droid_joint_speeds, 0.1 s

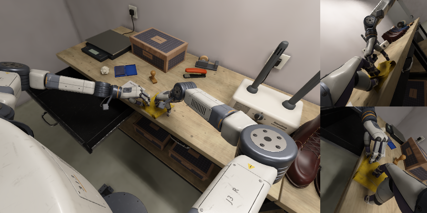R joints 89 14 -107 79 105 -39 -21, 561 75 917, -1 -3 -100, 21 98 -3, 66, tips 15 6 125, 21 87 126, 4 87 125, -9 33 67, -20 35 61. L joints 50 67 -79 110 19 6 46, 529 161 926, 39 -47 -79, -51 60 -62, 6, tips 15 -37 124, 25 -58 126, 6 -57 125, -10 -42 61, -21 -40 57. Torso joints 721. Base. Camera 166 -186 1510, 52 37 -77, 61 -79 3

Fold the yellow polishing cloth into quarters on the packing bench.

[0.00, 0.00, 0.00, 0.00, 0.00, 0.00, 0.00, 0.30, 0.000, 0.000, 0.000, 0.000, 0.000, 0.000, 0.000, 0.000, 0.000, 0.000, 0.000, 0.000, 0.000, 0.000, 0.000, 0.07, 0.03, -0.05, 0.01, 0.00, 0.02, 0.03, 0.85, 0.000, 0.000, 0.000, -0.007, 0.042, -0.011, 0.000, 0.000, 0.000, 0.000, 0.000, 0.000, -0.002, -0.006, 0.022, 0.000, 0.000, 0.000, 0.00]
